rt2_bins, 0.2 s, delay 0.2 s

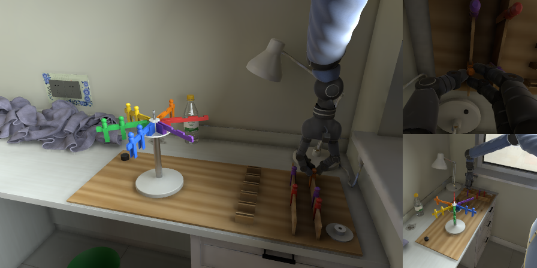R 786 -759 81, 0 0 -100, 1 100 0, 1, tips 0 -14 175, 15 15 178, -15 4 175. Base. Camera -56 -615 558, 88 24 -41, 25 -97 -1

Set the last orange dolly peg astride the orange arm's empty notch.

0 128 130 151 128 128 128 255 128 128 128 128 128 128 128 128 128 128 128 128
